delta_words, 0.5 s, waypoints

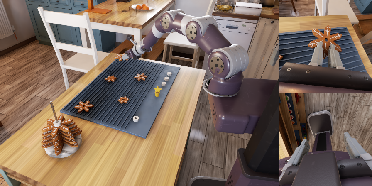R 632 419 796, 0 100 0, 99 0 -14, 94. L -84 594 1204, -58 61 55, 68 -2 74, 18. Base. Camera 693, 0 59 81, 100 -1 0

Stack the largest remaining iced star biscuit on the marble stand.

R right 0 tipaway 0 L left 73 up 65 near 182 tipnear 1 ccw 26 close 4 B500500500
